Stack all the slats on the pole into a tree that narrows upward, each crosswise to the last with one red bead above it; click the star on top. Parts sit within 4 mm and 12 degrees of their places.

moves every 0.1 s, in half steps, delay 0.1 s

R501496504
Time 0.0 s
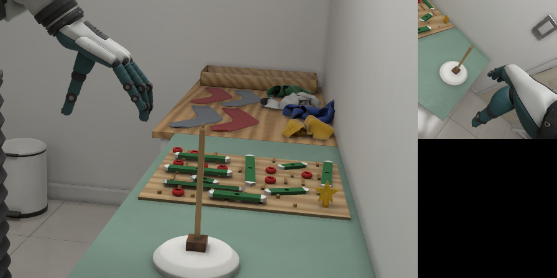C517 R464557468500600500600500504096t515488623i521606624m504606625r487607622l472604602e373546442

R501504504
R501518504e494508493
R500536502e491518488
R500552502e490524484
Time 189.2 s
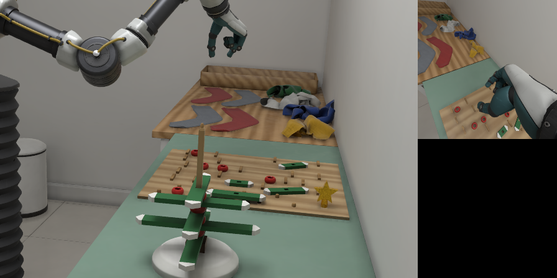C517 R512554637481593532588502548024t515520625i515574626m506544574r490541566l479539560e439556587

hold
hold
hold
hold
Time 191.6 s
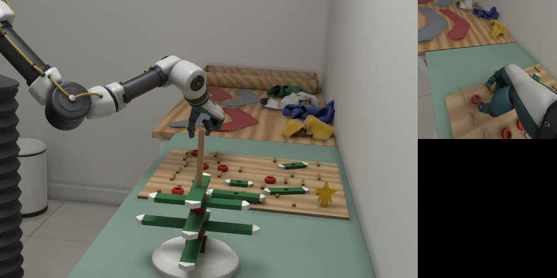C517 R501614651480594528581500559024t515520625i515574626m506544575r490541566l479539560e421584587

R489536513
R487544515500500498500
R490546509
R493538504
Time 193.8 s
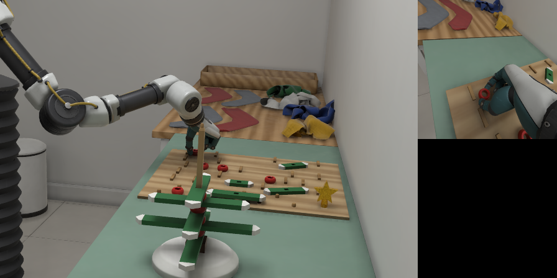C517 R499628654480594528581500559012t516527624i515565625m506544571r490540563l479540556e417589591

Rm500500497r500500497l500500498
hold
R498494500m500500497r500501497l500500498
R498484500
R498468500m500500497r500501498l500501498
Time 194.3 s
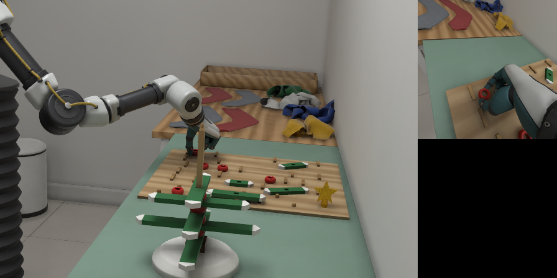C517 R499628654480594528581500559012t516527624i516565625m506544567r490540559l479540553e417589591

R501444498500502500500
R507422494500506500500m500500497r500501498
R518414481500514500500
R530416468498522500500
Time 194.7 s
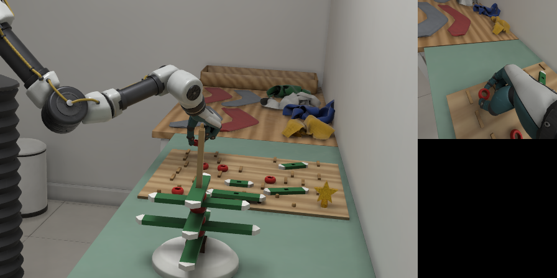C517 R500618653481594528582500558012t516527624i516565625m506544564r490542557l478541552e419587589

R541416458498530500500
R551412453500536500500
R554412449500538500500
R554410449500536500500
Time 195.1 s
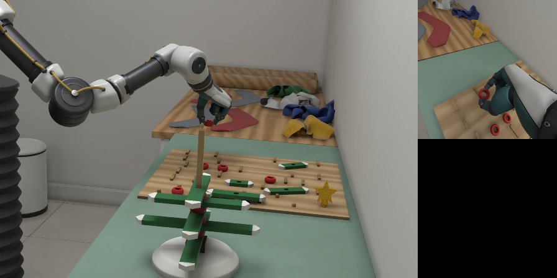C517 R508602646486594531592500540012t516527624i516565625m506544563r490542556l478541551e424580585

R554410449500538500500
R552410449500538500500
R552410451500538498500
R554410449500538498500
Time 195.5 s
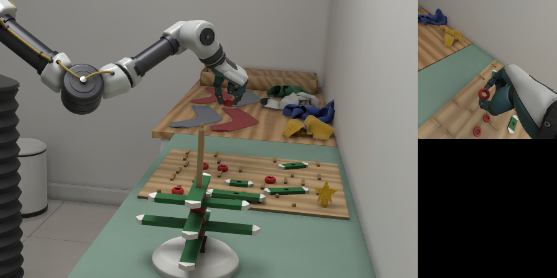C517 R520584635494594534599501515012t516527624i516565625m506544563r490542556l478541551e431572585

R552412451500536500500
R550412451498536500500
R547416456498534500500
R540428462500530498500
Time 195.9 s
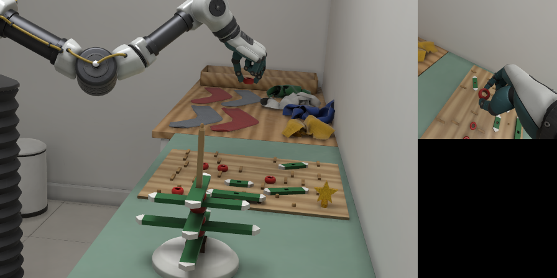C517 R532567625503594534599501489012t516527624i516565625m506544563r490542556l478541551e438562593

R529448473500522498500
R516466482498514499500
R506482492
hold
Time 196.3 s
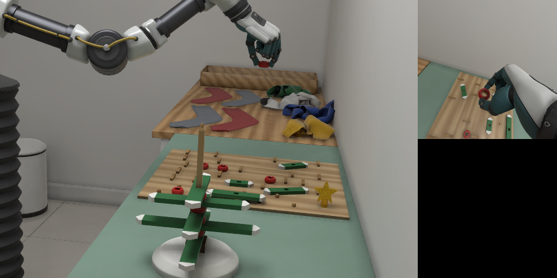C517 R540556618509594533596501472012t516527624i516565625m506544563r490542556l478541551e442552601

R496496501500502500500
hold
hold
B501500498
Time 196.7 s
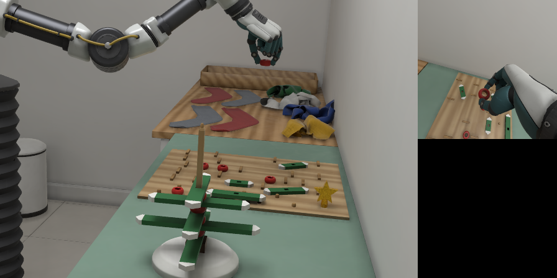C517 R540555618509594532596501471012t516527624i516565625m506544563r490542556l478541551e443551602

B504501490
R498496499 B508503479
B513504468
B517505458
